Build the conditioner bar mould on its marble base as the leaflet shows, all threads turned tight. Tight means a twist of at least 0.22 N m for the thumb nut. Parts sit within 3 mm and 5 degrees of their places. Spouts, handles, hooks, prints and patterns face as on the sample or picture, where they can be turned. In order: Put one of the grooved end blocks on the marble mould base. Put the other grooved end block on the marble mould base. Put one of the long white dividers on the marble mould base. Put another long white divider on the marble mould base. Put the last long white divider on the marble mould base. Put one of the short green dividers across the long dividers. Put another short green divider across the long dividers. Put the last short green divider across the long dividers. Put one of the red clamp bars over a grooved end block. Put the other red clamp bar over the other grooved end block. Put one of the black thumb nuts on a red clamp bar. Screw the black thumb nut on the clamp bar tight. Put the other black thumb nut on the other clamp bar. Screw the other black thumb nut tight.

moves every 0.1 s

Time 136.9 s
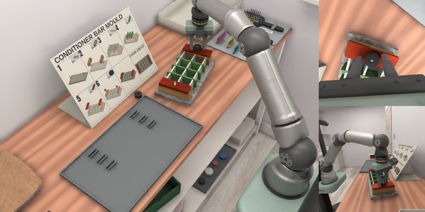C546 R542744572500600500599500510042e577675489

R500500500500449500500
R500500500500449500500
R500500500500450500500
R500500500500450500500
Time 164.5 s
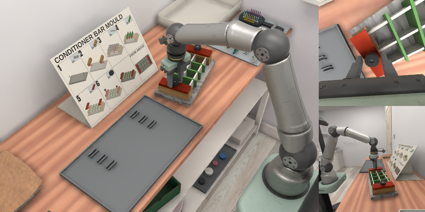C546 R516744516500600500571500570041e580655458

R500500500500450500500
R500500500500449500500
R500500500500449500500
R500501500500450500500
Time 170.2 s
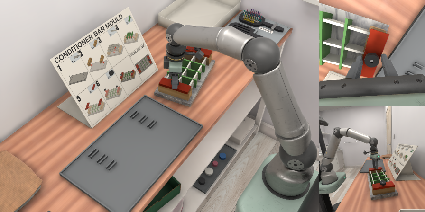C546 R516744516500600500504500400042e572656451

R500500500500450500500
R500500500500450500500
R500500500500450500500
R500500500500450500500
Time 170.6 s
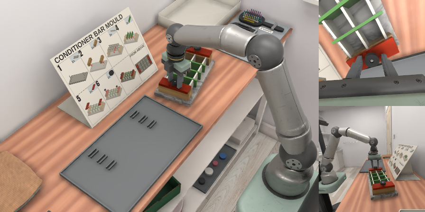C546 R516744516500600500572500431042e575656453

R500500500500450500500
R500500500500450500500
R500500500499450500500
R500500500499450500500
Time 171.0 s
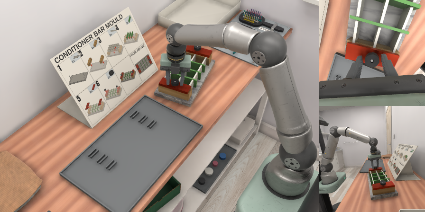C546 R516744516500600500600500500042e577655456

R500500500500450500500
R500500500500450500500
R500500500500450500500
R500500500500450500500
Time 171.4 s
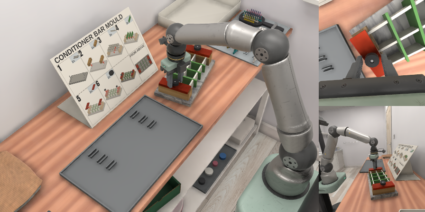C546 R516744516500600500572500570042e580655459

R501500500500451500500
R500500500500450500500
R500500500500450500500
R500500500500450500500
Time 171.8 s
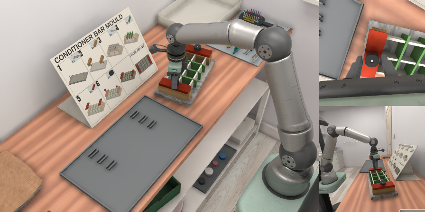C546 R516744516500600500504500600042e582655461

R500500500500450500500
R500500500500450500500
R500500500500450500500
R500500500500462500500
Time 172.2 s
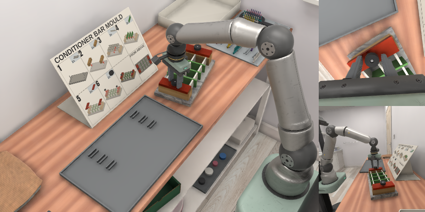C546 R516744516500600500433500574042e584656464

R500500500500482500500
hold
hold
R500500500500500501460
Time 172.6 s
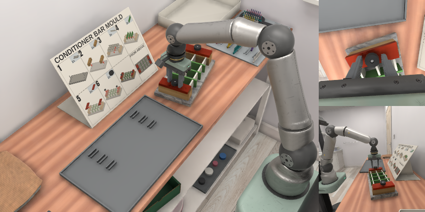C546 R516744516500600500422501563042e585656465

R500500500500500501460
R500500500500500500469
hold
R500500500500504500500
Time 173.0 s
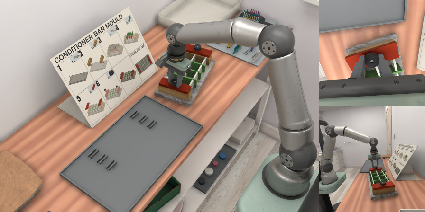C546 R516744516500600500422500562029e585656465

R500500500500523500500
R500500500500543500500
R500500500500552500500
R501500500500554500500
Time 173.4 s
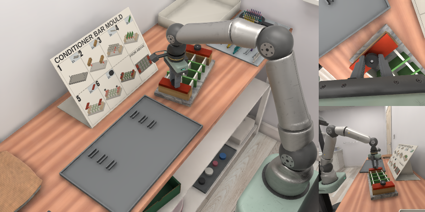C546 R516744516500600500466500594029e583655463

R501500500500554500500
R501500500500554500500
R501500500500554500500
R501500499500554500500
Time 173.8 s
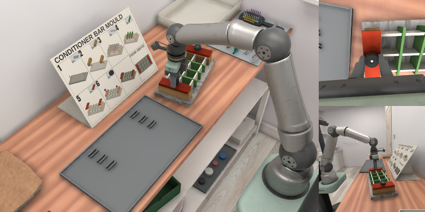C546 R516744516500600500546500589029e581655460

R501500499500553500500
R500500499499553500500
R500500499499554500500
R500500499500554500500
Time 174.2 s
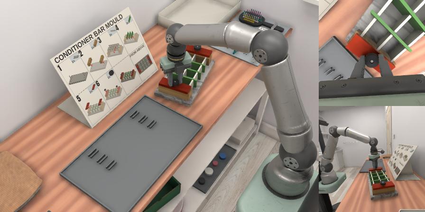C546 R516744516500600500593500537029e578655457

R500500499500554500500
R500500499499554500500
R500500499500554500500
R500500499500553500500
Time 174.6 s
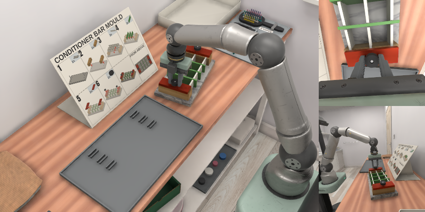C546 R517744516500600500585500447029e575656454

R500500499500553500500
R500500499500550500500
R499500499500531500500
R499500499500511500500
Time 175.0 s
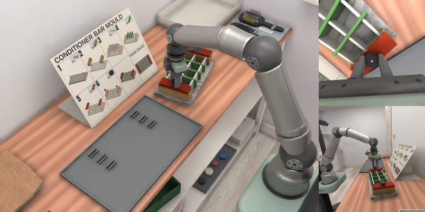C546 R517744516500600500534500406029e573656452

hold
hold
R499500500500511501500
R499500500500521501500
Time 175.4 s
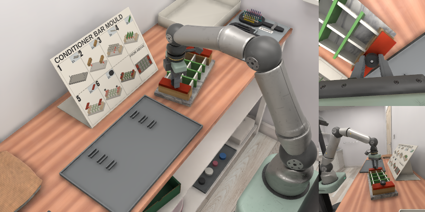C546 R517744516500600500526500403029e573656451

R499500500500522500500
R499500500500519500500
R499500500500515500500
R500500500500512500500
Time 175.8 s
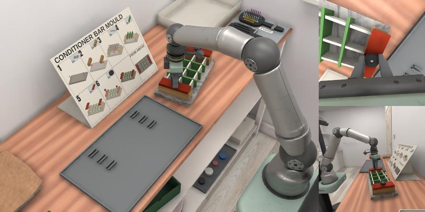C546 R517744516500600500501500400029e571657450

R500500500500508500500
hold
hold
R500500500500507500500
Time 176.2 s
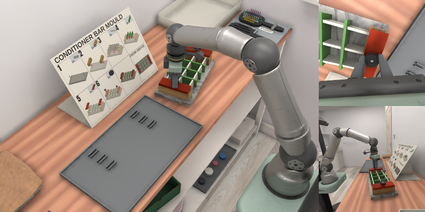C546 R517744516500600500492500400029e571657450

R500500500500513500500
R500500500500514500500
R500500500500513500500
R500500500500511500500
